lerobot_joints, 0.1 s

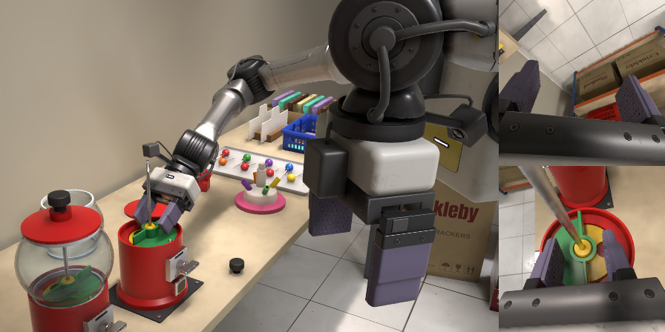R joints 52 60 -80 115 -142 23 30, 511 -198 156, 60 59 -55, 70 -71 0, 48. L joints -22 119 28 114 115 -82 34, 423 398 426, 0 0 -100, 0 100 0, 94. Torso joints 365. Base. Camera 628 731 649, -29 -88 -38, -95 30 4
{"right_j1.pos": 51.8, "right_j2.pos": 60.5, "right_j3.pos": -79.6, "right_j4.pos": 115.2, "right_j5.pos": -141.9, "right_j6.pos": 23.1, "right_j7.pos": 29.7, "right_grip.pos": 51, "left_j1.pos": -22.4, "left_j2.pos": 118.5, "left_j3.pos": 27.9, "left_j4.pos": 113.5, "left_j5.pos": 115.2, "left_j6.pos": -82.1, "left_j7.pos": 34.2, "left_grip.pos": 100, "t1.pos": 365.4, "forward.pos": 0.0, "left.pos": 0.0, "turn_left.pos": 0.0}

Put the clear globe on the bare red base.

{"right_j1.pos": 53.9, "right_j2.pos": 64.9, "right_j3.pos": -80.2, "right_j4.pos": 119.2, "right_j5.pos": -138.1, "right_j6.pos": 23.6, "right_j7.pos": 28.0, "right_grip.pos": 51, "left_j1.pos": -22.4, "left_j2.pos": 118.6, "left_j3.pos": 27.9, "left_j4.pos": 113.5, "left_j5.pos": 115.2, "left_j6.pos": -82.1, "left_j7.pos": 34.2, "left_grip.pos": 100, "t1.pos": 365.5, "forward.pos": 0.0, "left.pos": 0.0, "turn_left.pos": 0.0}
